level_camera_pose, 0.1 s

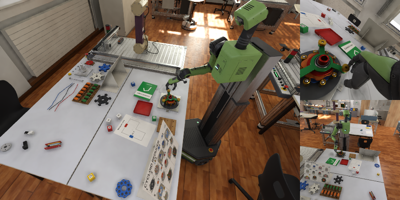R 236 978 1040, -1 100 0, -99 -1 13, 36, tips 16 25 125, 26 83 127, 6 70 125, -10 40 66. Base. Camera 1789, 2 74 67, 100 -3 0
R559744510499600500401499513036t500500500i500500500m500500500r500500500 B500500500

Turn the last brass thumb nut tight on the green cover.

R552745510500600500401500517025i496479497m500498500 B499500499
